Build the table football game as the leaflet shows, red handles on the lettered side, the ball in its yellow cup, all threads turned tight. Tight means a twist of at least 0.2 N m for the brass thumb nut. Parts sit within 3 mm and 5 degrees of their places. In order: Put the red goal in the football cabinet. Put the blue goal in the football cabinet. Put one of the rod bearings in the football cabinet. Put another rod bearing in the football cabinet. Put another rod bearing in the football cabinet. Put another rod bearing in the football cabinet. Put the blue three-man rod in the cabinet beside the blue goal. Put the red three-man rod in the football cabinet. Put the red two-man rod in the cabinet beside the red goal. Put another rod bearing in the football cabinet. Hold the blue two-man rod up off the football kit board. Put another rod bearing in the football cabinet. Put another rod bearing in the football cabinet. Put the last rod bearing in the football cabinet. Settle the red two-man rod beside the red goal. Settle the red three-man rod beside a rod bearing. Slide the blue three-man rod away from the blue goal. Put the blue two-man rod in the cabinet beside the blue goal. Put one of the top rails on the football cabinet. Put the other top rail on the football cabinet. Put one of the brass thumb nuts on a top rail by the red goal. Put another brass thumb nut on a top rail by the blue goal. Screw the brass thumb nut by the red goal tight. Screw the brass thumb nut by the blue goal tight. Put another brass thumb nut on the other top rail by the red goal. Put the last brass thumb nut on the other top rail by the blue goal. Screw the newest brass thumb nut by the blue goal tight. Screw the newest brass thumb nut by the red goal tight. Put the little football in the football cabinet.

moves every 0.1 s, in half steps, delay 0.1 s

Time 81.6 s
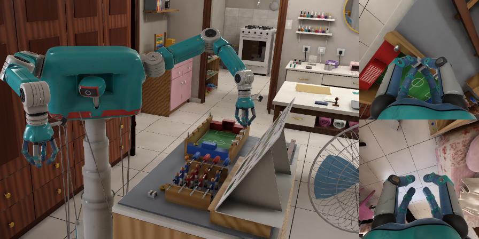C520 R398633504500600501509500400027t500480623i521500623m500520623r479500623e359578565 L581649653511599487592485463014t500514623i514500623m500487623r486500623e538562712

L503500498513500510500
L503502498517500512500
L500502497518500511500
hold
L500500500504500502500
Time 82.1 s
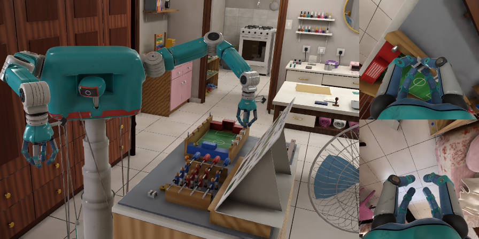C520 R398633504500600501509500400027t500480623i521500623m500520623r479500623e359578565 L581650652502600500593498462014t500514623i514500623m500487623r486500623e542566706

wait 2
L500498503
Lt500497499i495501498m500504498r504501498
Lt500499499i498500499m500502499r502500499
Lt500501500i501500500m500499500r499500500
Lt500502500i502500500m500498500r498500500
